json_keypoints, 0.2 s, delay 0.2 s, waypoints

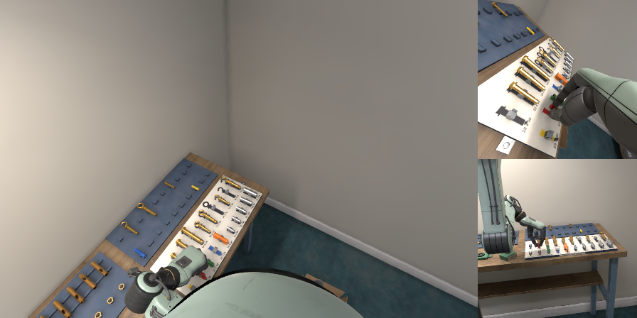R 282 231 60, 2 -11 -99, 96 -29 5, 0, tips 19 42 149, 22 66 150, 8 54 78, -13 51 69. Base. Camera 105 21 910, 63 18 -76, 27 -96 0
{"arm": {"points": [279.9, 243.9, 179.3, 272.5, 233.6, 59.5, 291.7, 227.8, 60.5], "thumb": [19.2, 41.9, 148.7], "index": [22.0, 66.3, 150.3], "middle": [7.9, 53.9, 77.8], "ring": [-13.4, 51.2, 69.4]}, "base": [0.0, 0.0, 0.000]}

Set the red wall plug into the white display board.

{"arm": {"points": [279.5, 244.3, 172.8, 272.7, 234.1, 53.0, 291.9, 228.3, 54.1], "thumb": [20.2, 48.2, 146.8], "index": [22.9, 60.9, 148.6], "middle": [7.9, 53.9, 77.6], "ring": [-13.4, 51.2, 69.1]}}
